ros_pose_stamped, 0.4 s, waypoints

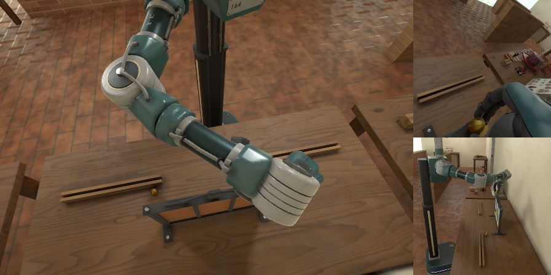R 575 -171 287, -1 0 -100, -23 97 0, 21, tips 15 27 125, 23 63 125, 6 63 125, -10 43 56, -22 42 51. Base. Camera 639 -394 775, -45 21 -87, 48 88 -3
pose: {position: {x: 0.5750, y: -0.1705, z: 0.2870}, orientation: {x: 0.114, y: -0.994, z: -0.001, w: 0.003}}
gripper: {position: 0.0211}
thumb: {thumb_x: 0.0147, thumb_y: 0.0269, thumb_z: 0.1245}
index: {index_x: 0.0234, index_y: 0.0629, index_z: 0.1249}
middle: {middle_x: 0.0063, middle_y: 0.0629, middle_z: 0.1253}
ring: {ring_x: -0.0100, ring_y: 0.0430, ring_z: 0.0559}
little: {little_x: -0.0218, little_y: 0.0417, little_z: 0.0509}
base: {forward: 0.0000, left: 0.0000, turn_left: 0.000}

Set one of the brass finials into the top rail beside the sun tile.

pose: {position: {x: 0.5750, y: -0.1698, z: 0.2811}, orientation: {x: 0.114, y: -0.993, z: -0.001, w: 0.003}}
gripper: {position: 0.0061}
thumb: {thumb_x: 0.0152, thumb_y: 0.0399, thumb_z: 0.1215}
index: {index_x: 0.0224, index_y: 0.0568, index_z: 0.1231}
middle: {middle_x: 0.0064, middle_y: 0.0555, middle_z: 0.1221}
ring: {ring_x: -0.0101, ring_y: 0.0433, ring_z: 0.0557}
little: {little_x: -0.0211, little_y: 0.0409, little_z: 0.0516}
